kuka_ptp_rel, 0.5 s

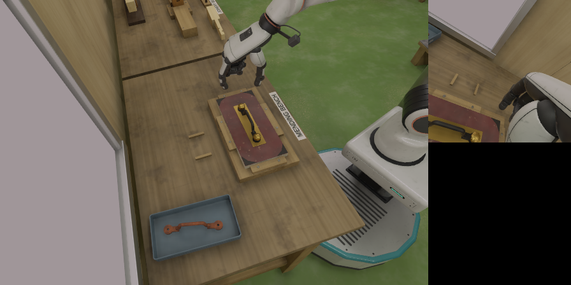R joints 59 -1 109 13 47 -56, 405 -428 177, 0 -1 -100, 86 -52 0, 57, tips 22 13 177, 22 120 178, 9 62 105, -14 57 93, -30 56 85. Torso joints 387. Base. Camera 808 81 754, -27 -51 -81, -82 56 -8

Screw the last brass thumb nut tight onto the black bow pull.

PTP_REL {A1 2.64, A2 2.15, A3 -8.80, A4 0.20, A5 15.47, A6 -17.75}
GRIP(57.0)
